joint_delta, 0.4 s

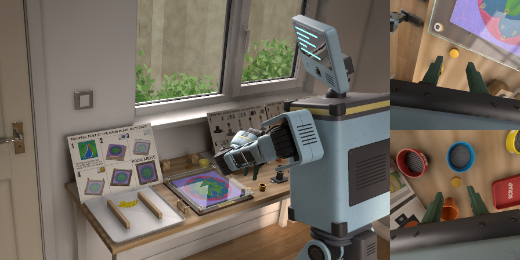R joints 84 39 -85 44 85 -72 -81, 583 -446 82, 0 0 -100, -100 8 0, 46. L joints 68 7 -73 81 52 -95 -13, 444 -5 86, -1 1 -100, 98 18 -1, 46. Torso joints 484. Base. Camera -863 1279 1051, 75 -54 -38, -55 -83 8

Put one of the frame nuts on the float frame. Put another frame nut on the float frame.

R451433517377502548440500 L465477477421466569471500 B500500500
